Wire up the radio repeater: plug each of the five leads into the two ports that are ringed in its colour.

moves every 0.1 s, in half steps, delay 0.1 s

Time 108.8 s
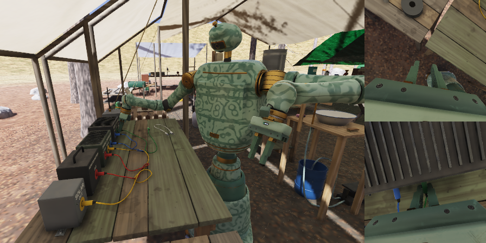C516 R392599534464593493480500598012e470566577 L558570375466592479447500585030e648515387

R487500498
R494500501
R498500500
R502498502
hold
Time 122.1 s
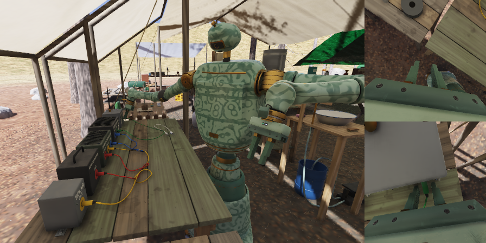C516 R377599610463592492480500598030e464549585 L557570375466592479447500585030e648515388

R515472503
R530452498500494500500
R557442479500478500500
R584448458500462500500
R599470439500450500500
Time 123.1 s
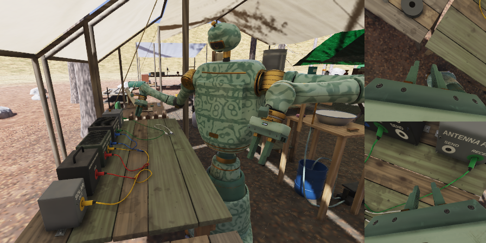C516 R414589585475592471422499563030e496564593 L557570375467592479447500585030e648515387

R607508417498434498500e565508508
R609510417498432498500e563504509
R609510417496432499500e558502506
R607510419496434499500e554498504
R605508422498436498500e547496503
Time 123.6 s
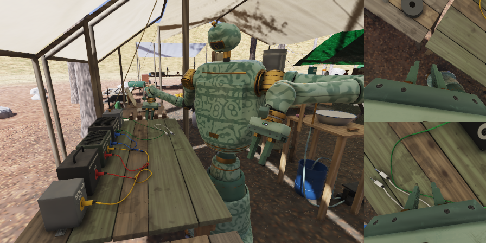C516 R439592566493592462401499515030e510566594 L557570375467592479447500585030e648515387

R607508421497434496500e541496503
R607510421497434496500e535498500
R604510424498436498500e528498499
R579506443498452498500e516498501
R552504462498468498500e508500501
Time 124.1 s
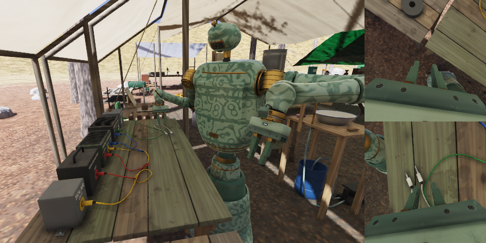C516 R467594545516592465410499457030e521566594 L557571375467592479447500585030e648515387

R525502481498484498500e502500500
R509500494
R502500500500498498500
hold
hold
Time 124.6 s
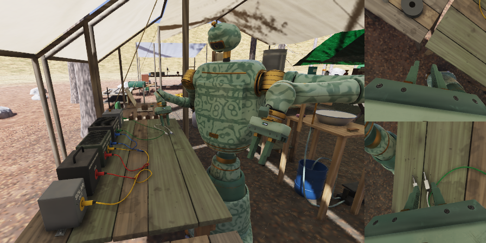C516 R470595543519592466413500451030e521566594 L557570375466592479447500585030e648515388

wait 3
R500498502
hold
hold
R502502500
R502516500
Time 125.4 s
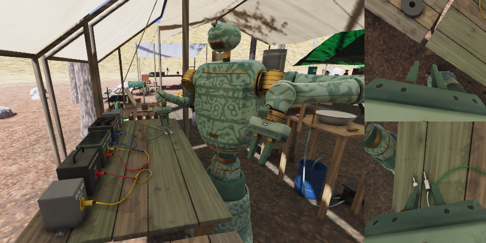C516 R470594543519592466413500451030e522566594 L557570375466592479447500585030e648515388

R502532498500498500500
R500544498e516522479
R500550498500498500500e520524474
R502548500
R502540500500498502500
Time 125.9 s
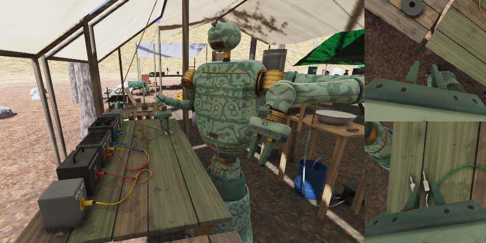C516 R470604543520592466414500449030e525572588 L557570375466592479447500585030e648515388

R502528500
R502516500
R500506500
R500502500500500500500
hold
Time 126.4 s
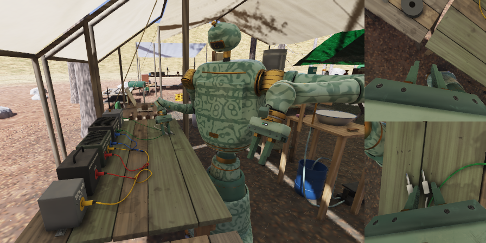C516 R470610542520592466414500449030e527574584 L557570375466592479447500585030e648515387

R500500500500500500470
hold
hold
hold
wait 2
R491476508500504500500
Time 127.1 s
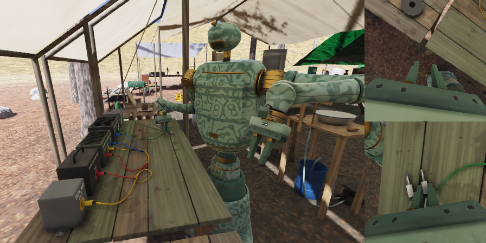C516 R470610542520592466414500449012e527574584 L557570375466592479447500585030e648515388

R481452518500508500500
R467424529500512500500e460448558
R458406536500520500500e452436562
R451398542500528500500e456426561
R445402545500536498500e463428552
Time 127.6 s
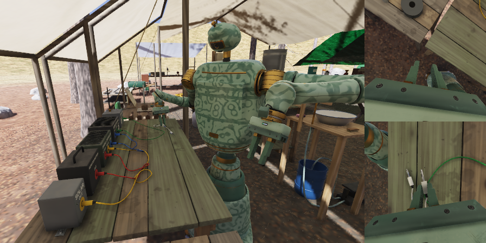C516 R463593549515592465409500459012e520564595 L557571375466592479447500585030e648515388

R434420551500548498500e472448534
R425444559500556500500e477466518
R419466566500562500500
R417480568500564500500
R419490568500564502500
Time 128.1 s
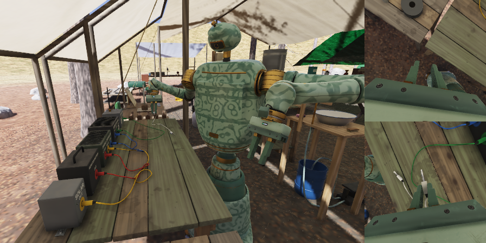C516 R443577565497592461401501510012e511551604 L557570375466592479447500585030e648515388

R419496570500564502500e477510494
R417502570500564502500e470512491
R417506570502564500500e468510492
R419512570502564500500e466510490
R422520571502564502500e467514488
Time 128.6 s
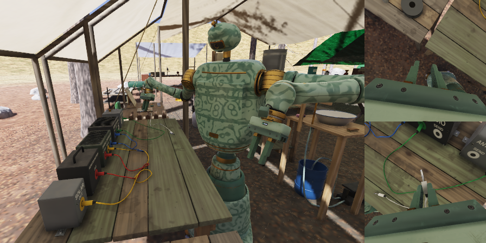C516 R422577583476592468421501562012e504552603 L557570375466592479447500585030e648515388

R422528571502564502500e463516485
R422534573500564500500
R422542573500564500500
R426546571502560500500
R443542555504548501500
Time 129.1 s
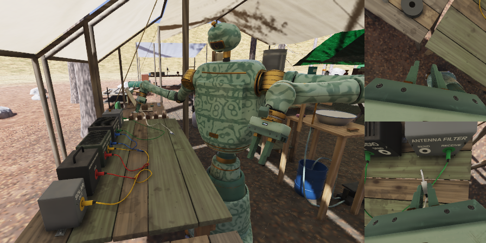C516 R404584600464592483461502592012e495554600 L557570375466592479447500585030e648515388

R462530538502534502500
R483516519502518502500
R495506507
hold
hold
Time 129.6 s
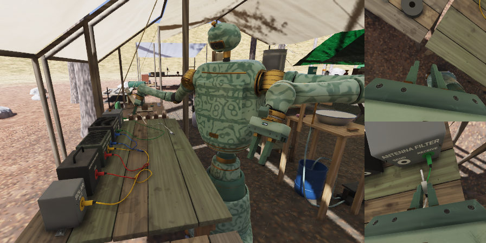C516 R396589606461592493481500598012e489555597 L557570375466592479447500585030e648515388

hold
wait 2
R494516481
R490530459
R487542443
R485542440498500500500
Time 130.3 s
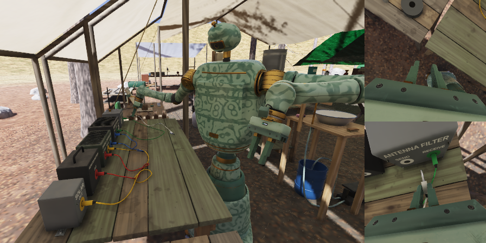C516 R395594599461592493481499598012e488557596 L557570375467592479447500585030e648515387

R477534451
R471520467
R479508484
R488502492500502500500
hold
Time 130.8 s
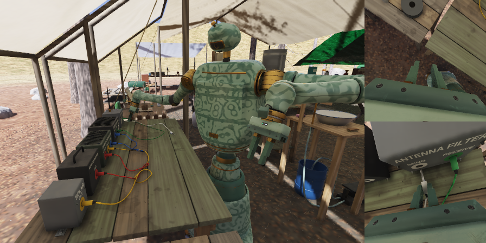C516 R390600592461592492481500598012e484559593 L557570375467592479447500585030e648515387

R498498500
hold
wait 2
R498500500
R493500497500498500500
R491498496
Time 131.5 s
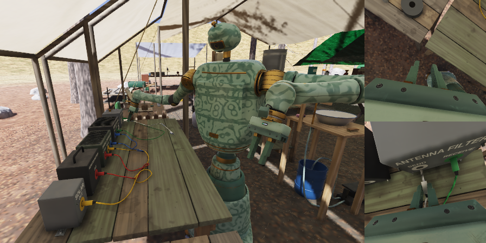C516 R388600592461592492481500598012e483558592 L557570375466592479447500585030e648515388

R491498498
R489498498
R489500498
R489500498
R489500498
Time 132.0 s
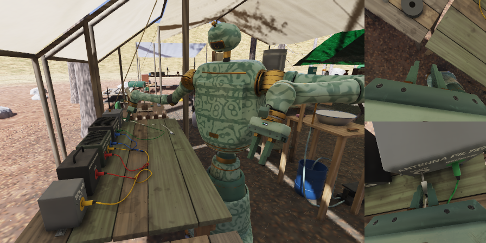C516 R386599591461592492481500598012e481557592 L557570375466592479447500585030e648515388

R489500498
R489500498
R487500496
R485500497
R485502497
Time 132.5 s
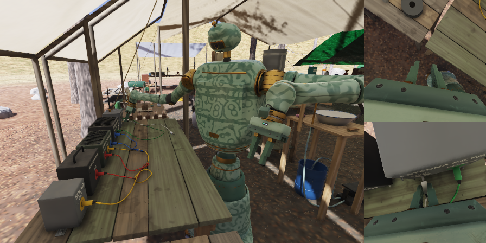C516 R384599591461592492481500598012e478556591 L557570375466592479447500585030e648515387

R487502496
R483502497
R481502495
R479502496
R479502496
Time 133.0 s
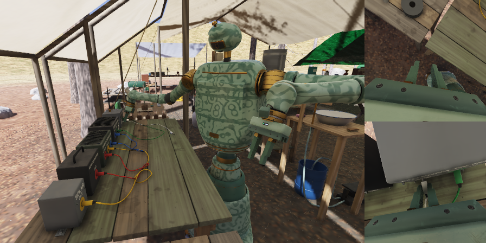C516 R382599590461592493481500598012e476555590 L558570375466592479447500585030e648515387

R479502496
R479502494
R481502495
hold
hold
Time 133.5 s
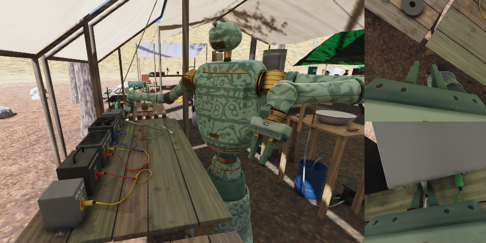C516 R380599590462592493481500598012e474554589 L558570375466592479447500585030e648515387

R489502498
R498500500
R502500500
R504500501
R504498501
hold
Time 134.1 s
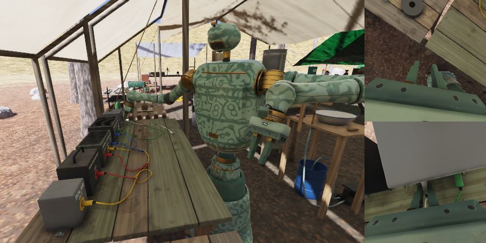C516 R380599590461592492481500598012e475555590 L557570375467592479447500585030e648515388

hold
R502498500 B500500500
hold
hold
hold
R502498500500500500518
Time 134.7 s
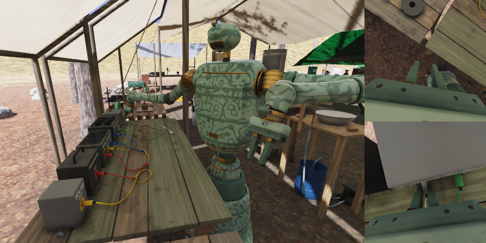C516 R380599590461592492481500598012e475555590 L557570375467592479447500585030e648515388

hold
hold
hold
R505492503
R517470505
R538450499500492500500
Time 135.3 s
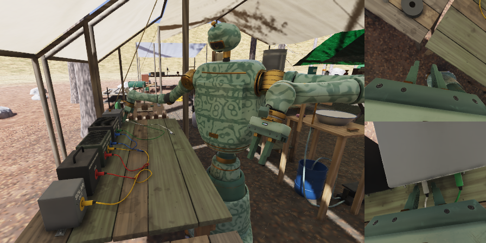C516 R381599590461592492481500598030e475555590 L557570375467592479447500585030e648515388

R569442487500474500500
R592450471500458500500
R604476458500444500500
R609498449500436500500
R610508447500434498500e573522509
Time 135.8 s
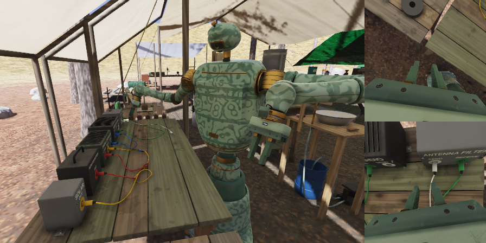C516 R402588583465592481451499587030e494558597 L557570375467592479447500585030e648515388

R610508447500434498500e568518506
R610508447498434498500e566510506
R610508447498432498500e564504506
R613510449500432498500e564500504
R613510449500434498500e560498503
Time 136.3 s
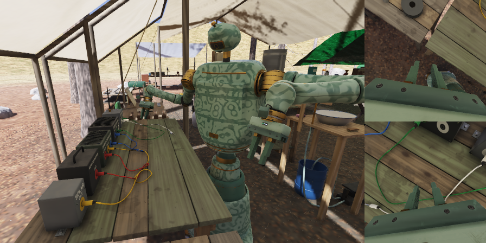C516 R427590571480592466414499550030e508561598 L557570375467592479447500585030e648515388

R615510448500432498500e559496501
R615510448498432498500e555494500
R611508451498434498500e553492500
R613510451500434498500e551492499
R611508453500434498500e546490498
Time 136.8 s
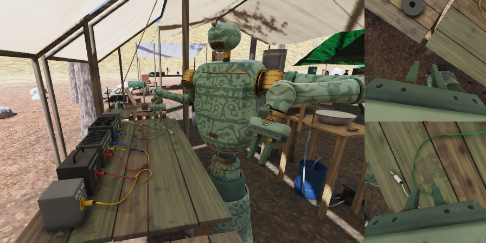C516 R459593556504592462401500488030e526560597 L557571375467592479447500585030e648515388

R602508457498438498500e540490497
R579506467498452498500e530494497
R549504479500470498500
R523502490500486498500
R508500497
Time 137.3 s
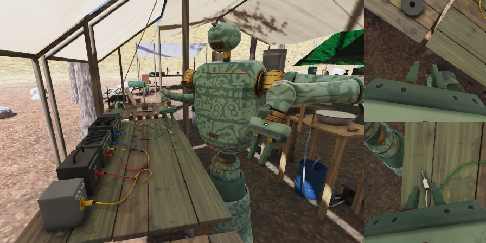C516 R478595548519592467413500451030e533559597 L557571375467592479447500585030e648515388

hold
hold
hold
R500516500500498500500
R500532500
R500544500500498500500
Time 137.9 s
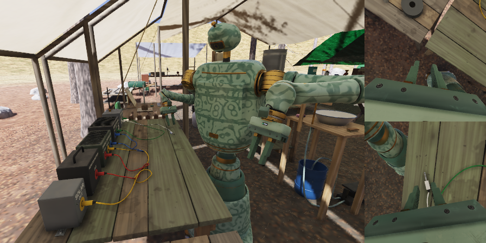C516 R479597548520592467414500448030e534561595 L557570375466592479447500585030e648515388

R498548498498498500500e515540463
R500548498498496500500e515540461
R500540498e512532467
R500528500
R500516500
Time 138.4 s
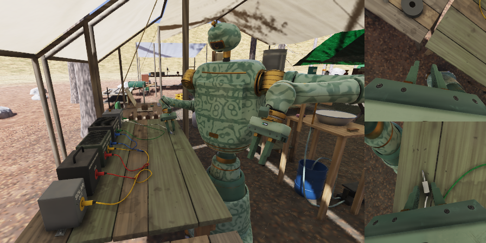C516 R479608547521592466416500446030e537569587 L557570375467592479447500585030e648515388

hold
hold
hold
R500500500500500502470
hold
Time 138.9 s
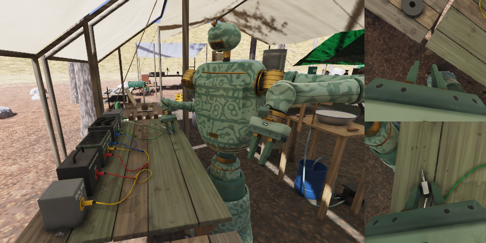C516 R479610547521592467416500446029e537570586 L557570375467592479447500585030e648515388

R500500500500500500500
hold
hold
hold
R491478504500504500500
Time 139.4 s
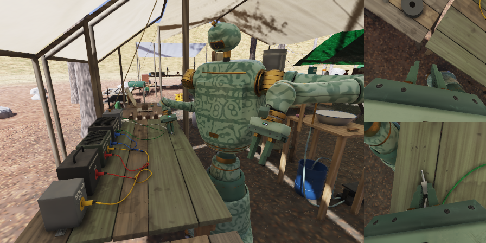C516 R479610547521592467416500446012e537570586 L557570375467592479447500585030e648515388

R479452508500508500500
R465422510500514500500e452448560
R453402511500522500500e443438563
R443398511500534500500e441434558
R435408512500544500500e447440544
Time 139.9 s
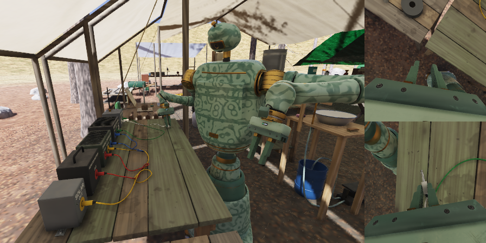C516 R472596549517592465411500455012e529560597 L557570375466592479447500585030e648515388

R428430515500554500500e456460528
R422456518500560500500e464482513
R420476519498562500500
R418484521498562500500
R420492521500562500500
